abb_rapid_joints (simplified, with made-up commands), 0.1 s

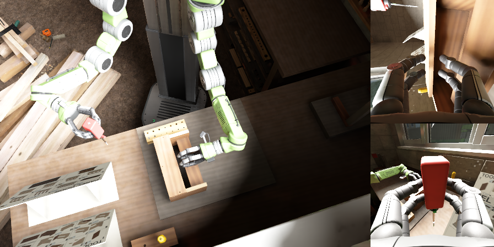R joints 22 0 53 63 125 -120 67, 575 -131 1168, 32 94 -15, 95 -32 1, 35, tips 18 -22 144, 18 29 147, -18 29 147, -18 -21 144. L joints 32 -4 45 50 113 -112 -53, 572 220 974, 50 -83 -24, -12 21 -97, 27, tips 18 22 147, 18 -22 147, -18 -22 147, -18 22 147. Torso joints 753. Base. Camera 888 334 2208, -37 -11 -92, -24 97 -2
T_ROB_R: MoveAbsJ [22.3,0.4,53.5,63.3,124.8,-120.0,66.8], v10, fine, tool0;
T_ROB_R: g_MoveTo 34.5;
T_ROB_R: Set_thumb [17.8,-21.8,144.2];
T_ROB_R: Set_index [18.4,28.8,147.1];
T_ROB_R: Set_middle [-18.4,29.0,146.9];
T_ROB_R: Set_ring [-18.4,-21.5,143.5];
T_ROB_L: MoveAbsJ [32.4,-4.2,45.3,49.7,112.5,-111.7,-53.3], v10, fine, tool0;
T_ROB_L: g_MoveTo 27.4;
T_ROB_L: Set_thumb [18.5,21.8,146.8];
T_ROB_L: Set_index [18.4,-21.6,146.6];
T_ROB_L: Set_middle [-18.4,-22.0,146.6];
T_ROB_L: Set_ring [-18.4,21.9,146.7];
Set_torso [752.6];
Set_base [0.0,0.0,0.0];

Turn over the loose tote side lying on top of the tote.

T_ROB_R: MoveAbsJ [22.3,0.4,53.5,63.3,124.9,-120.0,66.8], v20, fine, tool0;
T_ROB_R: g_MoveTo 19.6;
T_ROB_R: Set_thumb [18.2,15.1,122.3];
T_ROB_R: Set_index [19.4,-26.2,114.1];
T_ROB_R: Set_middle [-17.4,-26.1,113.9];
T_ROB_R: Set_ring [-17.4,26.5,108.6];
T_ROB_L: MoveAbsJ [31.9,-4.3,45.1,49.9,112.4,-110.9,-53.8], v20, fine, tool0;
T_ROB_L: g_MoveTo 27.7;
T_ROB_L: Set_thumb [18.5,21.9,146.8];
T_ROB_L: Set_index [18.4,-21.8,146.8];
T_ROB_L: Set_middle [-18.4,-22.1,147.1];
T_ROB_L: Set_ring [-18.4,22.1,147.0];
Set_base [0.0,-0.1,0.0];
